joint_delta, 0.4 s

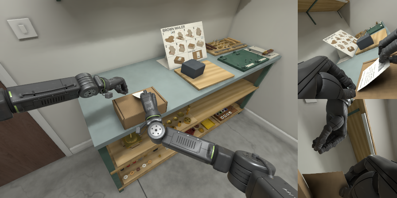R joints 50 14 -79 87 123 54 -96, 621 70 126, 92 9 -37, 31 37 88, 0, tips 13 35 104, 20 45 105, 5 42 105, -8 36 47, -18 35 43. L joints 89 54 -102 96 62 -20 41, 631 169 135, 27 -31 -91, -85 36 -37, 0, tips 12 -35 104, 18 -42 105, 3 -41 105, -10 -42 102, -23 -44 92. Torso joints 672. Base. Head 5 42. Camera 137 9 548, 74 7 -67, 10 -100 0

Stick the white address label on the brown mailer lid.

R469507487486449506542500t500509497i499495498m499493496r500500500l500500500 Lt500497499i500503499m500501500r500500500l500500500 B500500500 E499500
